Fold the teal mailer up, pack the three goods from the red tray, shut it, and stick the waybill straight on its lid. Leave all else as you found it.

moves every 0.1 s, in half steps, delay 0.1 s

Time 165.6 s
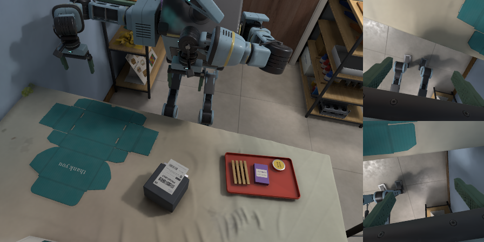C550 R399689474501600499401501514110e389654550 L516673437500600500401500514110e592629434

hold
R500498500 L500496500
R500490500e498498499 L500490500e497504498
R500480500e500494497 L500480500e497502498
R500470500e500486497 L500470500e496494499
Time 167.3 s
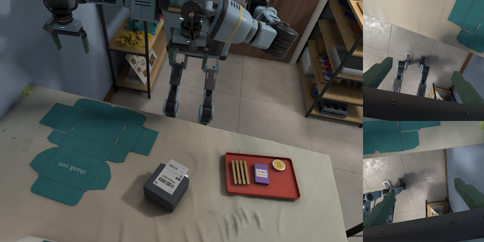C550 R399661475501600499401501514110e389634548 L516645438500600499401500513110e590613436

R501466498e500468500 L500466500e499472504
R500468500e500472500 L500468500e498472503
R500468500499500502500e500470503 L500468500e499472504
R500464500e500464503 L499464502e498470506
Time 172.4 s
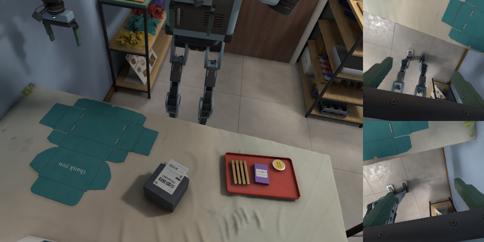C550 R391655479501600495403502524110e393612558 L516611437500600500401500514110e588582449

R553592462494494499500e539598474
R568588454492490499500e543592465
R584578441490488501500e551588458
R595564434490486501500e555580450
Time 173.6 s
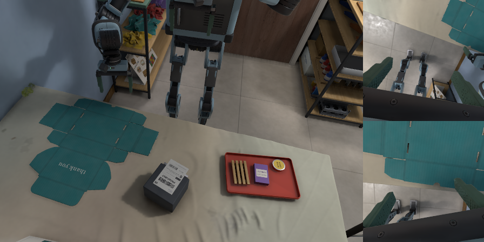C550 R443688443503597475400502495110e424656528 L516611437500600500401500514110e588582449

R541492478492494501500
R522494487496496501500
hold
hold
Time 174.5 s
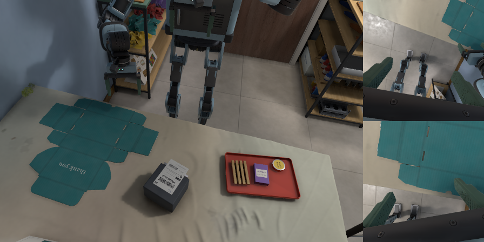C550 R453687437504595469401500490110e428657524 L517615438500600498401501513108e591581449

L549616515486490502462e562548497
L547616515488490502500
L547618517488490500472
L547614515486490500500
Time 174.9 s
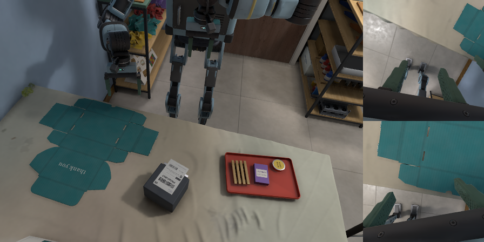C550 R453687438504595470401500490110e428658524 L528641441500599488400501504055e605590448

L549614515486490500477
L549616517486490500500e538558513
L547616517486490502477e535556515
R500500500 L547616515486490502500e531560520
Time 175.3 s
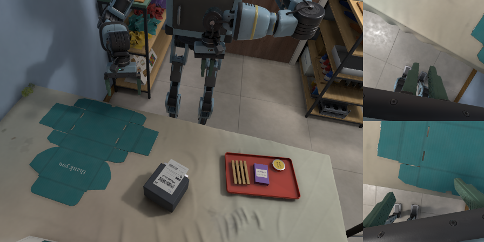C550 R453687437503595469401500490110e428657524 L539666445502597477400501496018e614603450

L544606514488490500500e527558520
L530568510492494499500
hold
L500500500
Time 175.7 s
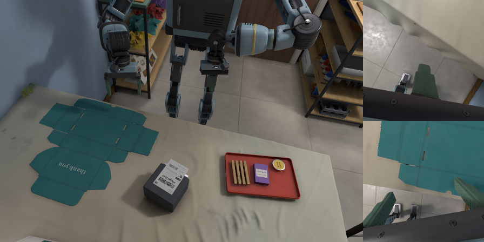C550 R453687437503595469401500490110e428657524 L547687447503595469401500490000e619615454

hold
B501500499
B507498493
B518493481
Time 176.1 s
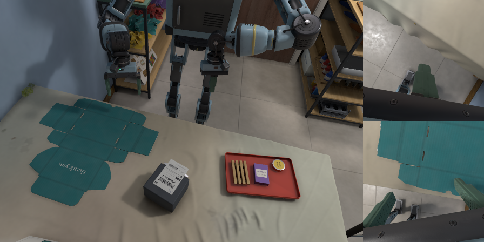C550 R453687437503595469401500490110e428657524 L547687447503595469400500490000e619615454

B531487467
B543482454
B551479445
B556477440
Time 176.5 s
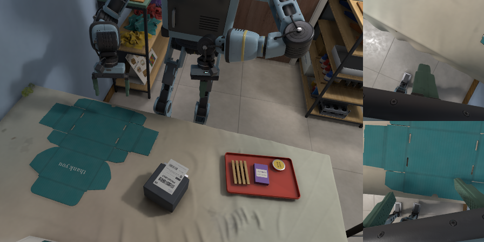C550 R437687435500595469400500499110e420657522 L532687436500595468400500499000e604615436

B557476439
B555476440
B551478445
B543482454
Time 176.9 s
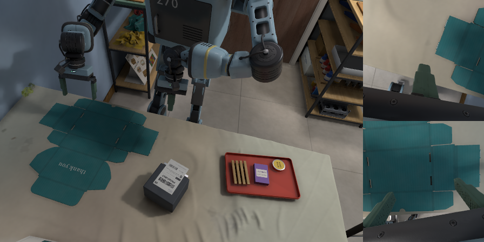C550 R404687432495595470401500517110e404657522 L498687416495595469401500517000e569615403

B532487465
B519492478
B507497491
hold
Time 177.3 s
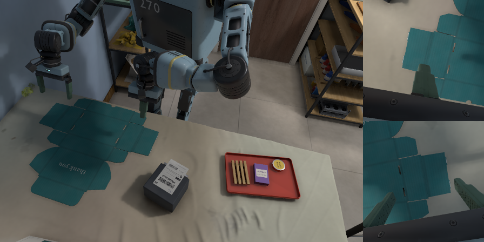C550 R384687433492595471404501528110e394657523 L475687407492595470404500528000e545615387

hold
hold
hold
hold
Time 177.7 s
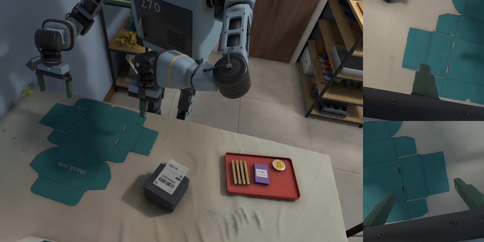C550 R385687434492595470404500528110e394657523 L476687408491595470404500528000e545615387

hold
hold
R492516479506500499478 L493516476506500499500
R482532457514500496460 L485534451514500496500
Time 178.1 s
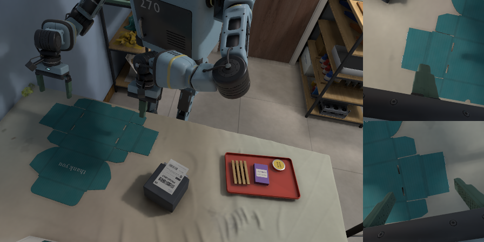C550 R384687434492595470404500528110e394657523 L476687408491595470404500528000e545615387

R478540446516502495460 L483540438518500494500
R478538446516502495460 L484538440516502495500
R478538450517500497462 L483538443516502495500
R478536450515500498460 L484538445516502495500e484508505
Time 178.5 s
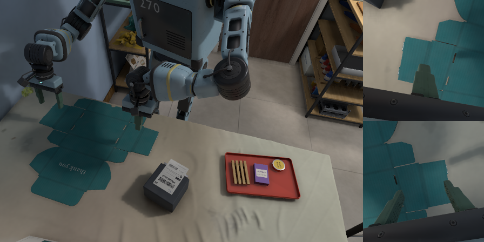C550 R380695424495598481404501529068e395655508 L472694396495598481404501529000e545616387

R477536449515502498469 L483538443517500497500e478508506
R477536449516502495461 L483538443515500498500
R481530456514500496500 L485532451512502497500
R482526462511500498500 L487530459511502496500
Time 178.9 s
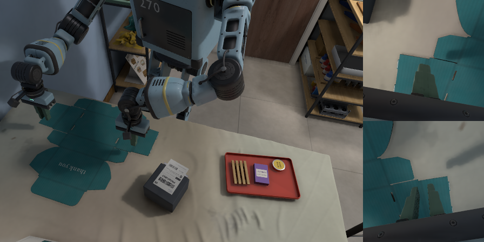C550 R375703413498600493404500530010e397648490 L469703384498600493404500529000e541619388

R485528470509502499500 L489528465510500497500
R494540482 L491540480
R502550492 L493552495
R502546499500500500500 L496546500
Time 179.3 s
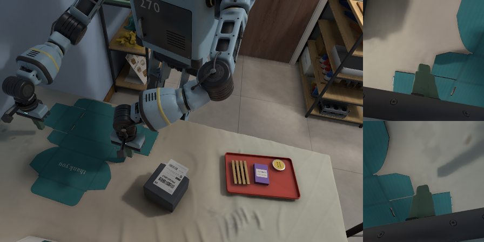C550 R373710406500600500405500530000e402638475 L466710377500600500405500530000e535623392

R500530500 L498532501
R500514500 L500514500
hold
R499504498
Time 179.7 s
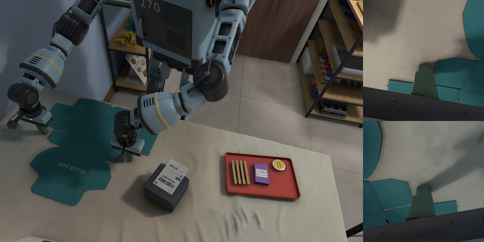C550 R373717407500600500405500530000e405635471 L466716377500600500405500530000e532627394

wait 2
R504502495 L495506503
R510500494 L487502505
R518500492 L479500508
R521500492 L479500508
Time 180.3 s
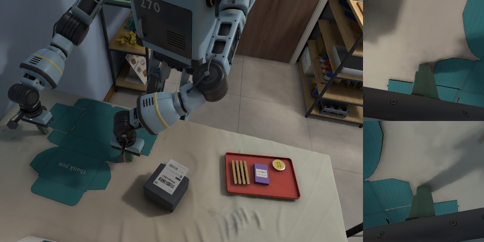C550 R374717406500600500405500530000e406636471 L465716377501600500404501530000e532627394

R523500491 L498500504
R527500491500498500500 L517500497
R540500486 L532500495501498502500e530490487
R548500483499496498500 L538500494e538490485
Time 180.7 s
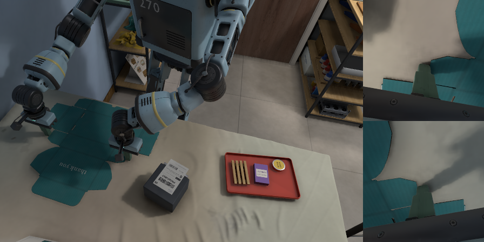C550 R378717405499600500405499530000e407638472 L465716377501600499404501529000e532627394

R550500482 L541500495501498502500e540494486
R546502484 L539500496501498502500
R543502486499498498500 L535500496500498500500
R537500488 L526500497
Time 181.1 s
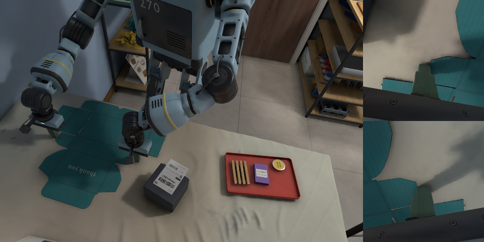C550 R386717402499600500404499528000e410640472 L474716376500600500404500528000e540625391

R525500492 L513500499
L503500501501500502500
hold
hold
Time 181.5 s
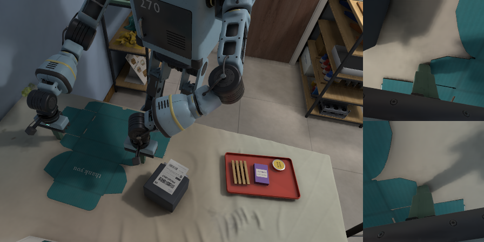C550 R390717401499600500404498528000e412641471 L478716375500600499404501527000e544625390

R508492498 L494492501
R511484498 L491482501501502502500
R513476499 L486472504
R517472497 L482466506
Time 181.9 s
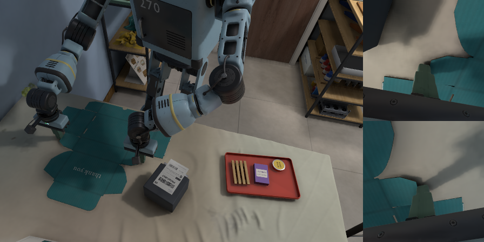C550 R391715401498600500404498528000e411642472 L478714375501600499404501528000e544624390

R522466494 L477464509
R524470493 L477468509
R502498499 L498494501
R476528507 L522524494
